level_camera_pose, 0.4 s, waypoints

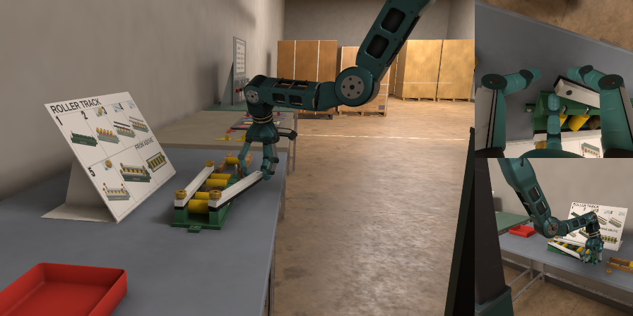R 65 307 1084, -8 98 -21, -36 -22 -91, 43, tips 0 -30 152, 26 15 153, -26 15 152. Base. Camera 349, 0 23 97, 100 0 0
R516577521492598479464478409043t500500500i500500500m500500500 B500500500

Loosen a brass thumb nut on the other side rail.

R516569521492598479464478409044m499500500
